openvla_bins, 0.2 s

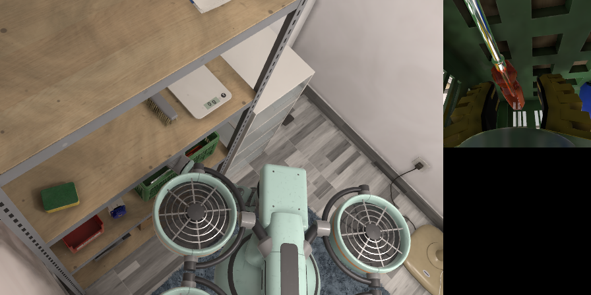R -174 38 1866, 25 13 96, -66 -70 27, 45. Camera 1739, 19 -43 -88

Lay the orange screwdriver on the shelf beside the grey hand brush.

128 130 132 128 128 128 128
